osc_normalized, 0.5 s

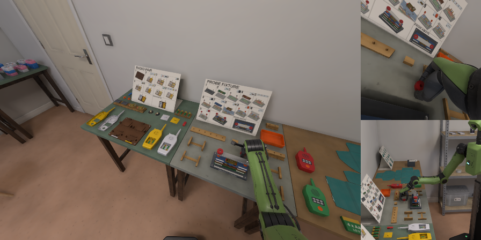R 579 -357 18, 0 0 -100, 83 -55 0, 16, tips 15 24 124, 15 67 125, 6 45 63, -10 42 56. Base. Camera 133 2 699, 73 2 -69, 2 -100 0

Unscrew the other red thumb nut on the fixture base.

[0.000, 0.000, 0.000, 0.000, 0.000, 0.000, 0.45, 0.000, -0.031, 0.000, 0.000, 0.050, 0.001, 0.000, -0.002, 0.044, 0.000, -0.007, 0.043, 0.000, 0.000, 0.000]
